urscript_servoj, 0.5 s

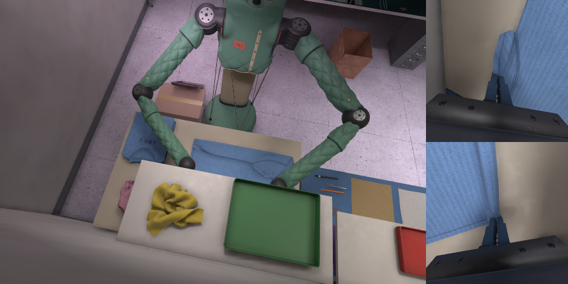R joints 60 37 -73 87 -123 79 -42, 888 -201 64, 21 0 -98, 98 0 21, 4. L joints 85 41 -108 84 -111 54 -37, 948 283 95, 37 1 -93, -93 0 -37, 4. Torso joints 739. Camera 1159 -47 1434, -38 -3 -93, -18 98 4
servoj([1.0525, 0.6505, -1.2673, 1.5254, -2.1421, 1.3799, -0.7263]) # right
rq_move(246) # right
servoj([1.4905, 0.7238, -1.8885, 1.4675, -1.9294, 0.9377, -0.6495]) # left
rq_move(246) # left
set_torso([0.739])

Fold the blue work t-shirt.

servoj([1.0303, 0.7078, -1.2706, 1.6556, -2.2167, 1.3583, -0.6440]) # right
rq_move(240) # right
servoj([1.5019, 0.8561, -1.9090, 1.7373, -2.1778, 0.9312, -0.4131]) # left
rq_move(240) # left
